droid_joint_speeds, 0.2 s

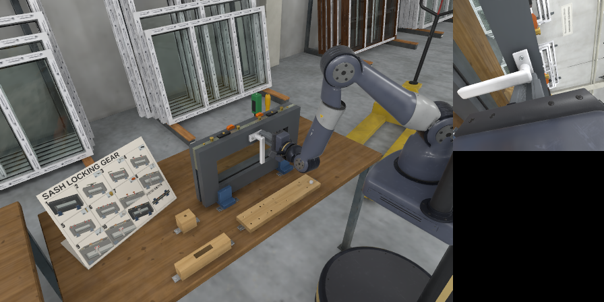R joints -47 64 100 -131 80 78, 538 276 995, 100 -1 0, 0 1 100, 14. Torso joints 588. Base. Camera -202 961 1629, 68 -46 -57, -60 -80 -6

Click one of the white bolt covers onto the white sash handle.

[0.02, 0.00, -0.01, -0.02, -0.03, -0.01, 0.74, 0.000, -0.002, 0.000, 0.00]
